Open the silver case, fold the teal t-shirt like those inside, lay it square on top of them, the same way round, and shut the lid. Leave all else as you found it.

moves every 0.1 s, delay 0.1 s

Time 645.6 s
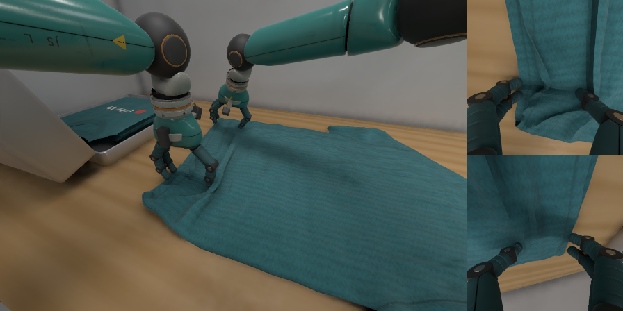C535 R493561386482589543405473515072t500455645i512544647m488544647e559493314 L474564318496600505594505467099t500567640i512450647m488450647e431491258 E475535

Lt500489505
Lt500482506
L500501501t500483505
L498502501t500489503
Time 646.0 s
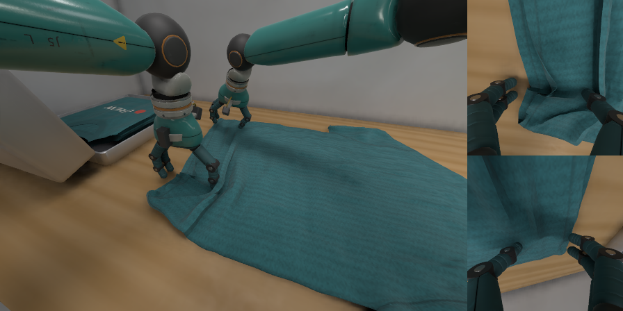C535 R493561386482589543405473515072t500455646i512544647m488544647e559493314 L475564318497600505594505467096t500561644i512448647m488448647e431491258 E475535

L496502501t500491502
Rt500499500 L495502501t500492502
L495503502t500492501
L495502502
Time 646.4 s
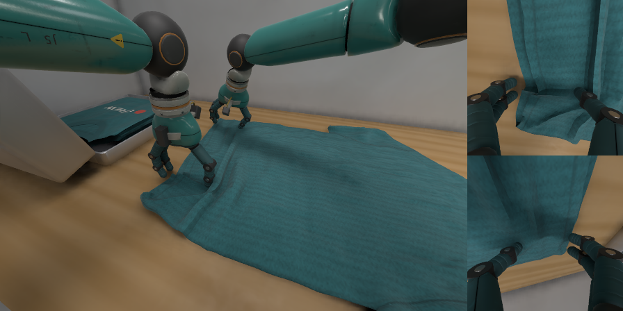C535 R493561386482589543405473515072t500455646i512544647m488544647e559493314 L474563319497600505594504467089t500554646i512448647m488448647e430491258 E475535

L495502501
L495502501t500496500
L495502502
L495501502t500498500
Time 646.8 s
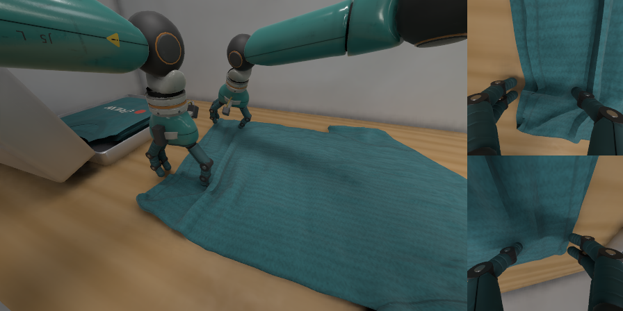C535 R493561386482589543405473515072t500455645i512544647m488544647e559493314 L472563319497600505594504467086t500550646i512448647m488448647e429491258 E475535

L496501502t500499500
L496501502
L496501501t500500499
L496501501t500501500
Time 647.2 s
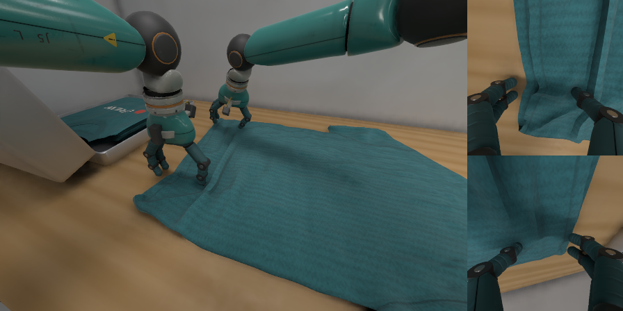C535 R493561386482589543405473515072t500455645i512544647m488544647e559493314 L471563320497600505594505467086t500551646i512448647m488448647e429491258 E475535

L497502501
L497501502
L496501502t500501500
L496501502
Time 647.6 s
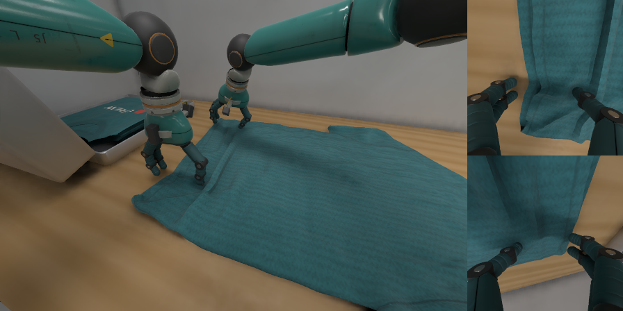C535 R493561386482589543405473515072t500455645i512544647m488544647e559493314 L470563320497600505594505467088t500553645i512448647m488448647e429491257 E475535

L496501501
L497501501t500499500
L497501502
L497501502
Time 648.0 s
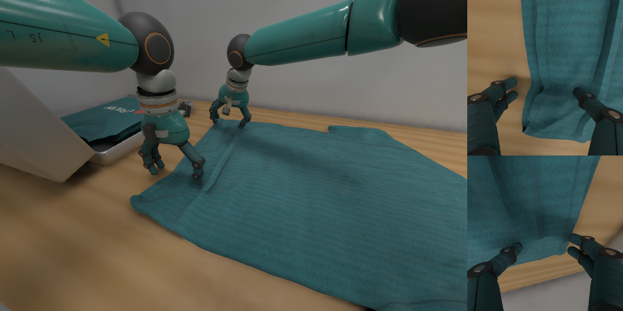C535 R493561386482589543405473515072t500455645i512544647m488544647e559493314 L468563321497600505594505467089t500554645i512448647m488448647e428491257 E475535

L496501502
L496501501
L496501501t500498501
L497502501
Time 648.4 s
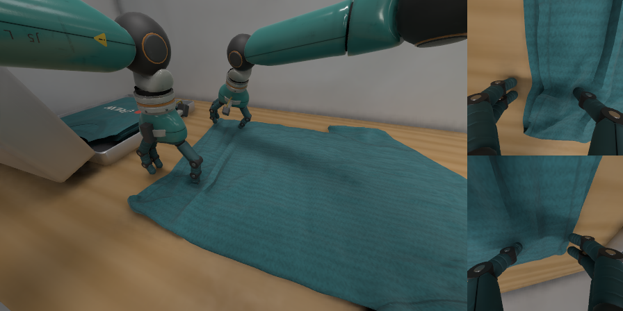C535 R493561386482589543405473515072t500455645i512544647m488544647e559493314 L467563321497600505594505467089t500554645i512448647m488448647e428491257 E475535

L497501502
L497501502
L497502502t500497500
L498502501
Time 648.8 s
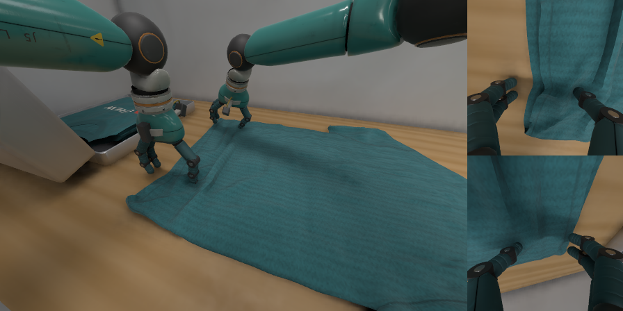C535 R493561386482589543405473515072t500455645i512544647m488544647e559493314 L465563322497600505594504467089t500554646i512448647m488448647e427491257 E475535

Lt500497500
hold
Lt500497500
R501501500t500505501i500495500m500496500 L499500500t500494500i500504500m500504500
R501494501t500512500i500489499m500489499 L499492500t500488500i500511500m500511500
R500485501i500489500m500489500 L500484500500501501500i500511500m500511500
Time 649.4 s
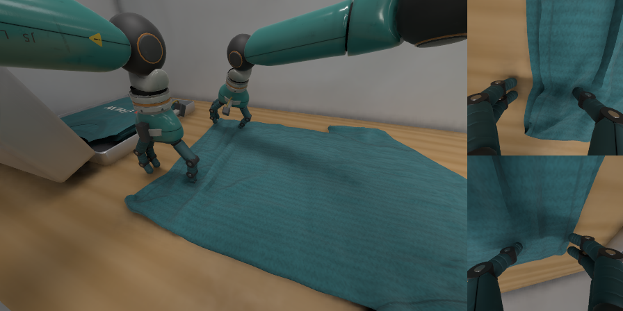C535 R493561386482589542405473515068t500457646i512542647m488542647e560493314 L465563322497600505594505467084t500551645i512450647m488450647e427490257 E475535

R499478502t500503500i500498500m500498500 L501477500t500492500i500512500m500511500
R501478502500501499500t500509498i500492499m500493499 L500476497501501500500t500496500i500512500m500512500
R503479502500502497500t500504500i500496500m500496500 L499476495502503499500t500497500i500511500m500512500
R505477504501503496500t500510498i500492499m500492499 L499475492502504498500t500492500i500505500m500505500
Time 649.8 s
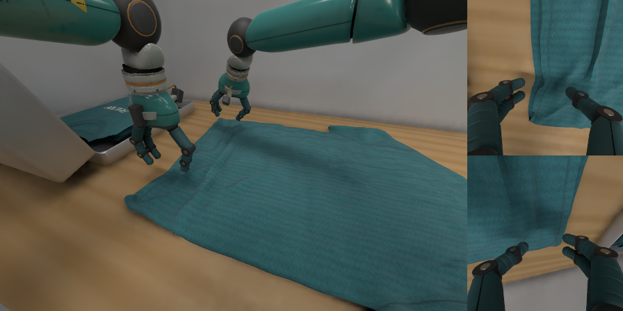C535 R493552387483589543405474516048t500468645i512533646m488533646e560488315 L465553321496600506594506466060t500541646i512464647m488464647e423484256 E475535

R510477506502504495500t500520494i500484496m500483496 L498474488502504497500t500499500i500501500
R515478508502504494500t500498500i500499500m500499500 L498474483502504497500t500490498i500508498m500507498
R519478511502504494500t500493502i500504501 L498475478502504497500t500496500i500502500m500503500
R522480512501504494500 L497476475502505497500t500495500i500501500
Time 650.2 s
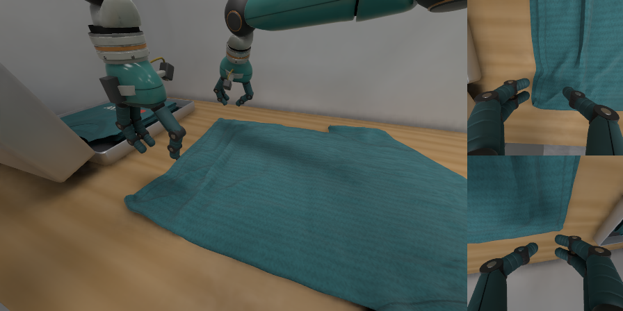C535 R499542390492588546404481520030t500477643i512524645m488524645e561483316 L464542315501599510592504460046t500534645i512471646m488470646e413479252 E475535

R525482513501504495500m500504501 L496478473502505498500t500491499i500506499m500507499
R527485514502504495500 L497481471502504498500t500499500i500499500m500499500
R528487515502504495500 L497483470501503497500
R528490515501503495500 L497486470501503498500
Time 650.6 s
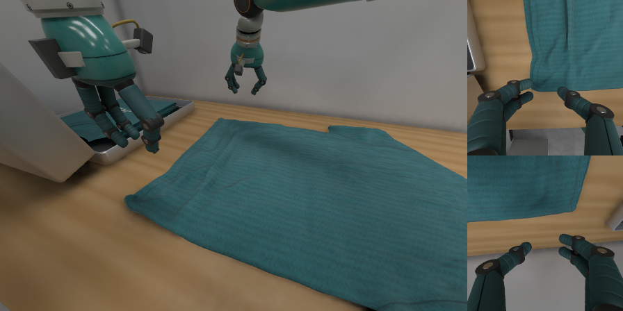C535 R509534396501587548404487526043t500470645i512530646m488530647e563479317 L463533303505599514589502454038t500528645i512473646m488473646e402476244 E475535

R525493513501503496500 L497489473501503498500
R520495511501502497500e503493501 L497493478501503498500
R512497507 L498496487
hold
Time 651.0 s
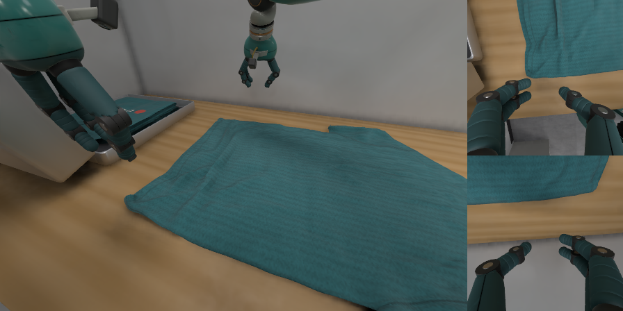C535 R520531401508587550405492529043t500470645i512530646m488530647e565476317 L462528292508598516587501451043t500531645i512470646m488470647e396474239 E475535

hold
hold
B499499500
B496496500
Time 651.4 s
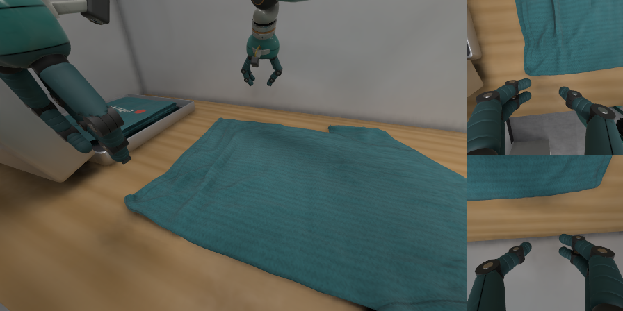C535 R520531401508587550405492529043t500470645i512530646m488530647e565476317 L462528292508598515587501451043t500531645i512470646m488470647e397474239 E475535

B491491500
L502500500 B487487500
B483483500
B479479500
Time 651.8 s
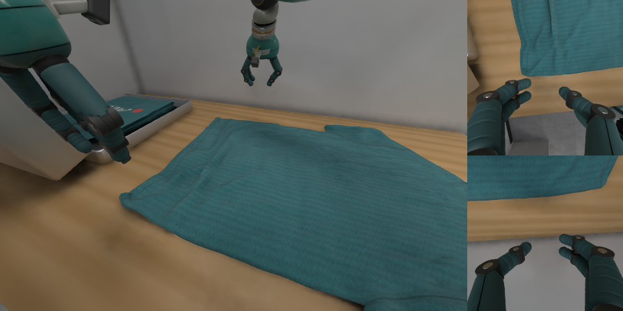C535 R520531401508587549405492529043t500470645i512530646m488530647e566476316 L462528292508598515587500450043t500531645i512470646m488470647e398474238 E475535

B475475500
B472472500
B470469500
B467466500
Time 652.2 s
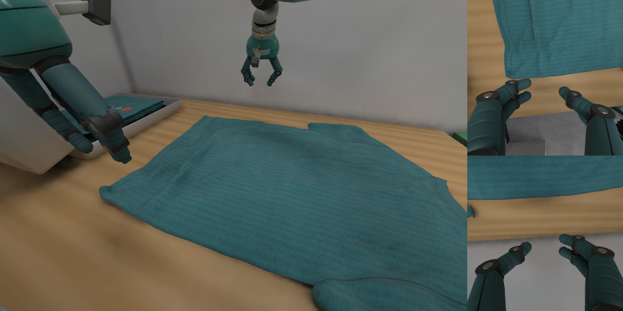C535 R520531401508587549405492529043t500470645i512530646m488530647e567476316 L462528292508598515587500450043t500531645i512470646m488470647e399474238 E475535

B465465500
B464463500
B463462500
B462462500
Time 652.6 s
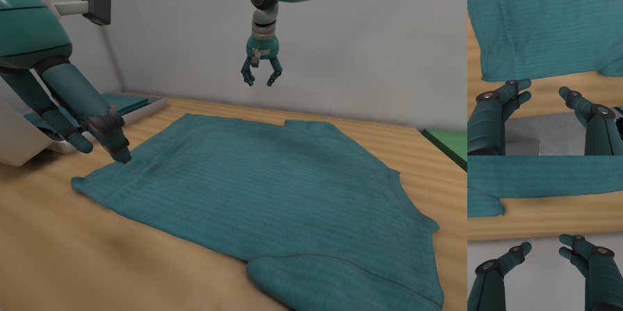C535 R520531401508587550405492529043t500470645i512530646m488530647e568476316 L462528292508598515587501450043t500531645i512470646m488470647e399474238 E475535

B462462500
B462462500
B464463500
B465465500
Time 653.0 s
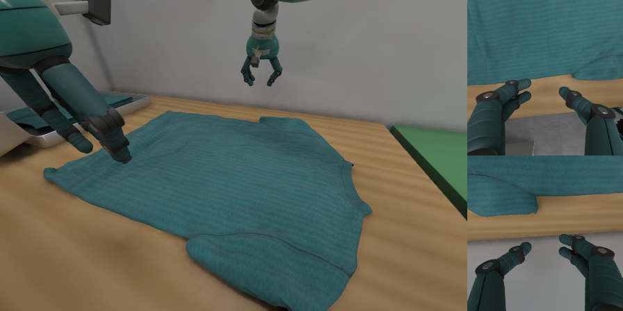C535 R520531401508587550405492529043t500470645i512530646m488530647e565476317 L462528292508598515587501451043t500531645i512470646m488470647e396474239 E475535

B467467501
B470469501
B473472500
B476476499
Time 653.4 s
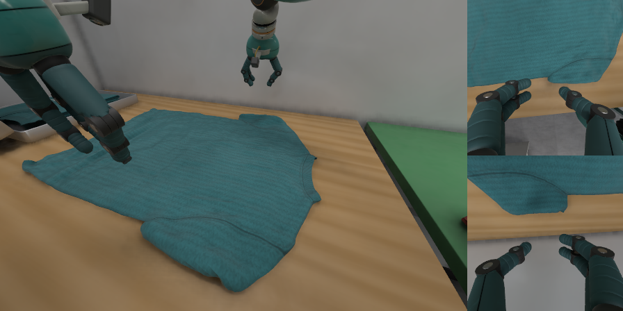C535 R520531401508587550405492529043t500470645i512530646m488530647e564476317 L462528292508598515587501451043t500531645i512470646m488470647e396474239 E475535

R499501500 B479479500
B483483500
B487487500
B491491500
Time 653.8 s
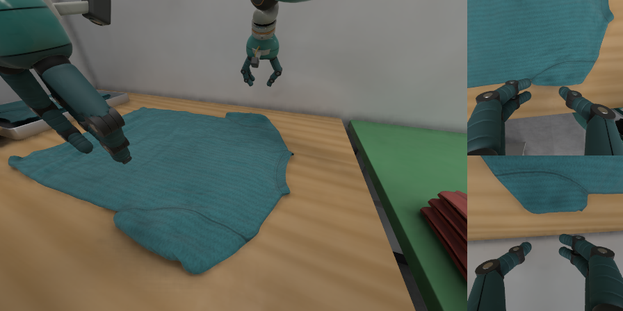C535 R520531401508586550405492529043t500470645i512530646m488530647e564476317 L462528292508598515587501451043t500531645i512470646m488470647e396474239 E475535

B495495500
hold
hold
hold
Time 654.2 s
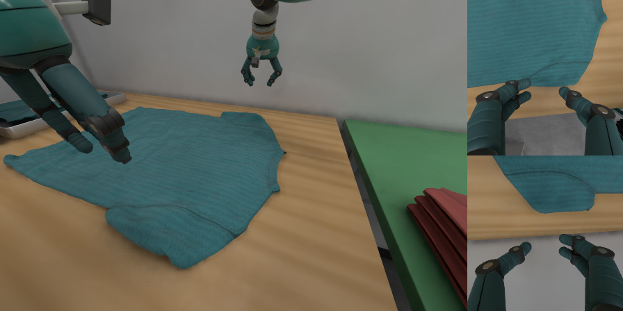C535 R520531401508587550405492529043t500470645i512530646m488530647e565476317 L462528292508598515587501451043t500531645i512470646m488470647e396474239 E475535

hold
hold
E503501
E516505
